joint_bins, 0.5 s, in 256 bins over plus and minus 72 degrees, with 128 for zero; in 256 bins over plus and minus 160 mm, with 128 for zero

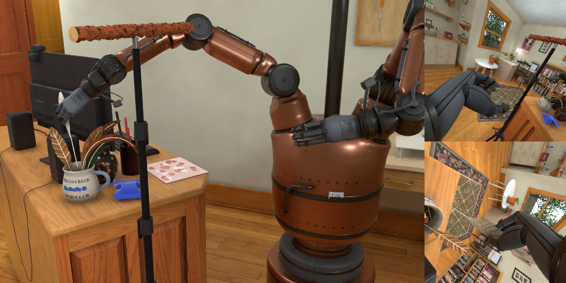R joints 59 37 20 68 -72 21 -18, 445 -740 287, -16 -74 -65, 98 -6 -18, 0, tips 13 33 104, 17 45 105, 3 42 105, -11 39 102. L joints -6 41 -13 96 -96 -62 119, 535 1 351, -32 -89 -33, -93 36 -6, 39, tips 13 -14 104, 18 -65 105, 3 -65 105, -10 -66 102. Torso joints 173. Camera 1413 154 598, -88 -37 -30, -38 92 -1

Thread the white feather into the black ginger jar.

140 110 132 166 125 89 122 0 128 128 128 128 128 128 128 128 128 128 128 128 117 131 129 122 115 129 132 127 128 128 128 128 128 128 128 128 128 128 128 128 128
